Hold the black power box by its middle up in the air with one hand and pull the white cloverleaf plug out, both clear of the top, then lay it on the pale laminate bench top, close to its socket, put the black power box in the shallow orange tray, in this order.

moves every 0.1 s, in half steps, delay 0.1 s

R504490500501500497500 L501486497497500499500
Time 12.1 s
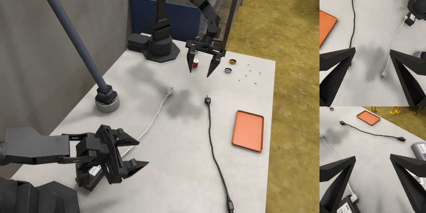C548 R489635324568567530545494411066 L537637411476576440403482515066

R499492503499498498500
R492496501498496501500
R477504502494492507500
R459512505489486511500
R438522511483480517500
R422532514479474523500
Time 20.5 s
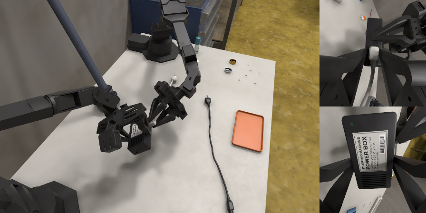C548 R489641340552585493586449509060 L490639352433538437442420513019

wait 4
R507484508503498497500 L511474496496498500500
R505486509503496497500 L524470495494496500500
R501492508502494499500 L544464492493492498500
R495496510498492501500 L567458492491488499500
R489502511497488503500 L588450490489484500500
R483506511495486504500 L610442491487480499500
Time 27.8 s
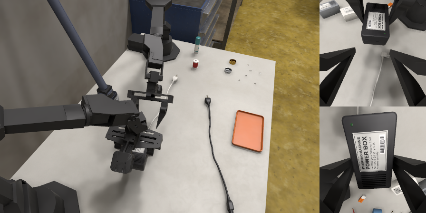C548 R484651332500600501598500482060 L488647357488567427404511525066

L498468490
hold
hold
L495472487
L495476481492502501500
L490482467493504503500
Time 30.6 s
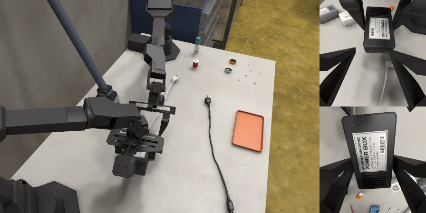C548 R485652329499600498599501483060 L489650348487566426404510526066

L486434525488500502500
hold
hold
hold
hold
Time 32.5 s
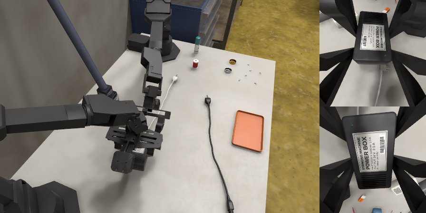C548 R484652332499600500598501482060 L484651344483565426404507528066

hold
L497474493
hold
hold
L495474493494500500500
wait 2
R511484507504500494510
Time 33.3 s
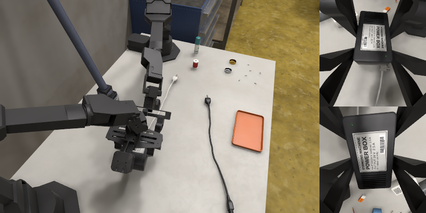C548 R484652332499600500598501482060 L484651344483566427404507528060

hold
hold
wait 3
R508476499
R508466493 L496468495
R503444480 L500466504
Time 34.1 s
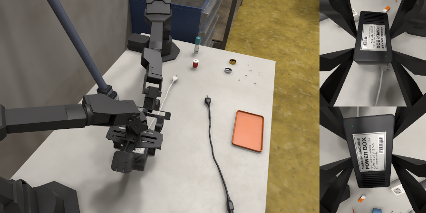C548 R484651332499600500598501482066 L484652344483566427404507529060

R500424466 L506464515
R498412456 L520456531
R499410453 L543436539490502502500
R500420461 L578422541
R500436472 L610426542488500502500
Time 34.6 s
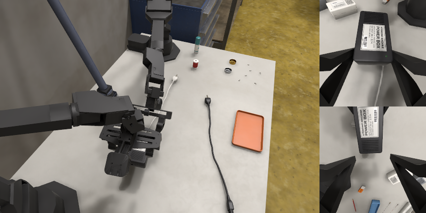C548 R483640325499600501598501483066 L486656351482569430405507532060

L635436541489498504500
R502470495 L648444540491498505500
L648448540491500505500
L644450542493502505500
R504480500 L640452541493502503500
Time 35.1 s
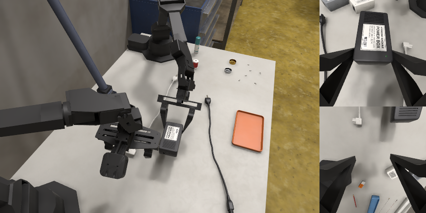C548 R483636322499600501598501482066 L513656360480569431406507534060

L639454540493502503500
L640454537492502501500
L642456536494504500500
L645462533494504500500
L646474537496504501500
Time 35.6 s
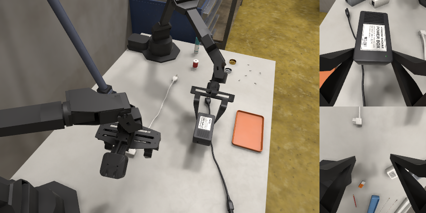C548 R483636322499600501598501482066 L542655369477569432407506537060

L646480537496504501500
L644482537497504499500
L640490537497506497500
L631500536
L616512531497504497500
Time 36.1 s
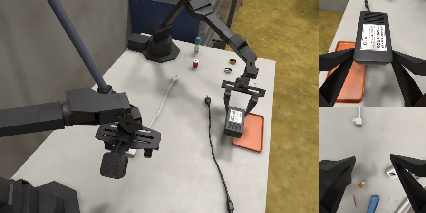C548 R483636322499600501598501482066 L570657377473570434409504541060

L600524527
L577532516
L555538509495502498500
L532534501
L518524496
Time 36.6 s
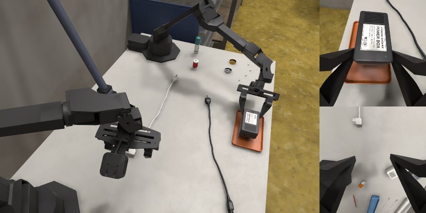C548 R483635322499600501598501482066 L588669384473571436409503542060

L509508490
L510496488
hold
L509484490
hold
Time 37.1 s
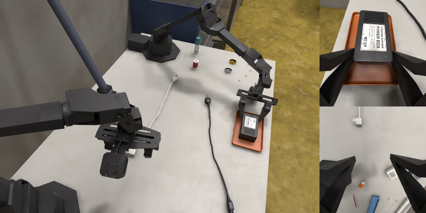C548 R483635322499600501598501482066 L588675384472571435410503543060

hold
L508480493495498498510
L508478493
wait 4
L510464498
L511446502
L516414513
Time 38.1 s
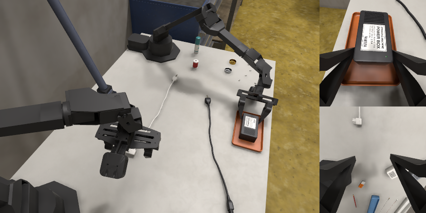C548 R483635322499600501598501482066 L588675384472570435409503542066

L522378524
L525342533493500492500
L524332536
L521348528
L515374518
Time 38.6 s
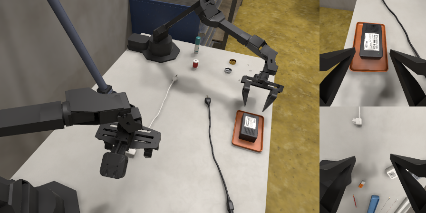C548 R483635322499600501598501482066 L591660390470571436409500542066

L510404509
hold
hold
hold
hold
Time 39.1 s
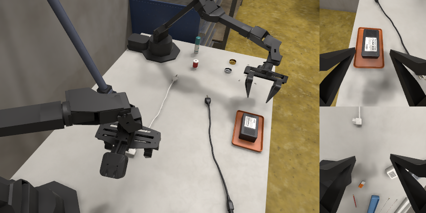C548 R483635322499600501598501482066 L591653392470571436410500543066

hold
hold
hold
hold
hold
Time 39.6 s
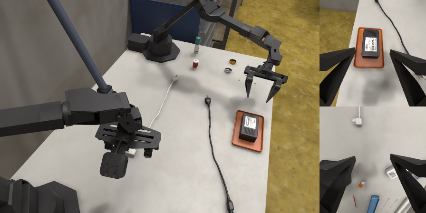C548 R483635322500600501598501482066 L591653392470571436410500543066

hold
hold
hold
hold
hold
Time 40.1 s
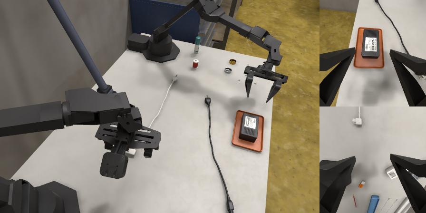C548 R483635322500600501598501482066 L591653392470571436410500543066

done
